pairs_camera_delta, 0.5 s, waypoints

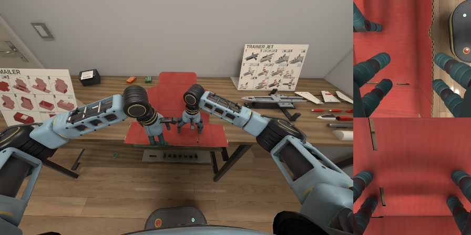R 68 59 626, 0 67 74, -100 -3 2, 90, tips 19 -53 131, 19 53 131, -19 53 131, -19 -53 131. L -56 75 498, 24 53 81, -9 84 -53, 50, tips 19 33 131, 19 -33 131, -19 -33 131, -19 34 131. Base. Head -4 48. Camera 1341, 0 -67 -74

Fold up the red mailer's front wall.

R: position x=+1 y=+3 z=+2 rotation rx=-0.2 ry=+0.0 rz=-0.4 grip=-1 thumb thumb_x=+0 thumb_y=+2 thumb_z=+1 index index_x=+0 index_y=+0 index_z=+0 middle middle_x=+0 middle_y=+0 middle_z=+0 ring ring_x=+0 ring_y=+1 ring_z=+0 | L: position x=-22 y=-11 z=-2 rotation rx=-3.3 ry=+1.7 rz=-2.4 grip=+1 thumb thumb_x=+0 thumb_y=+0 thumb_z=+0 index index_x=+0 index_y=+0 index_z=+0 middle middle_x=+0 middle_y=+0 middle_z=+0 ring ring_x=+0 ring_y=-1 ring_z=+0 | base forward=+0 left=+0 turn_left=+0.0
